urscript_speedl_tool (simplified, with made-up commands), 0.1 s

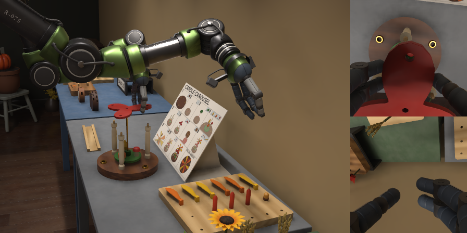R 215 298 953, 46 85 -24, -17 36 92, 19, tips 0 -19 146, 12 18 146, -12 18 147. L -115 437 1412, -1 100 0, 33 1 -94, 53, tips 0 35 145, 12 -35 147, -12 -35 147. Base. Camera 685, 1 32 95, 100 -3 0

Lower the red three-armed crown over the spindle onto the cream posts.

right: speedl(in_tool([0.000, 0.000, 0.000, 0.00, 0.00, 0.00]), a=5)
right: rq_move(216)
right: set_thumb([0.000, 0.000, 0.000])
right: set_index([0.000, 0.000, 0.000])
right: set_middle([0.000, 0.000, 0.000])
left: speedl(in_tool([-0.001, -0.010, 0.010, 0.04, -0.26, 0.09]), a=5)
left: rq_move(177)
left: set_thumb([0.000, 0.000, 0.000])
left: set_index([0.000, 0.000, 0.000])
left: set_middle([0.000, 0.000, 0.000])
set_base([0.000, 0.000, 0.00])
